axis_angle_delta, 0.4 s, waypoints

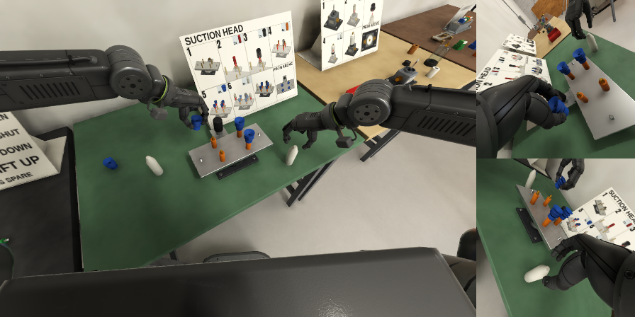R 431 -195 104, 0 0 -100, 59 81 0, 38, tips 13 14 104, 20 65 105, 5 65 105, -9 34 55, -18 33 50. L 484 87 149, 0 1 -100, -56 83 0, 19, tips 13 -23 104, 20 -55 105, 5 -55 105, -8 -34 48, -18 -34 44. Base. Camera 123 -5 510, 54 -4 -84, -7 -100 0

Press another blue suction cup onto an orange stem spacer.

right position: 0.0 0.0 0.0; gripper: 3.8; thumb: 0.0 0.0 0.0; index: 0.0 0.0 0.0; middle: 0.0 0.0 0.0; ring: 0.0 0.0 0.0; little: 0.1 0.0 -0.1
left position: -2.0 -4.1 -0.1; rotation: -0.01 0.01 -1.00 4.7; gripper: 0.5; thumb: 0.2 -1.6 -0.5; index: -0.1 0.8 -0.3; middle: 0.0 0.8 -0.3; ring: 0.0 0.0 0.0; little: 0.0 0.0 0.0
base: 0.0 0.0 0.0
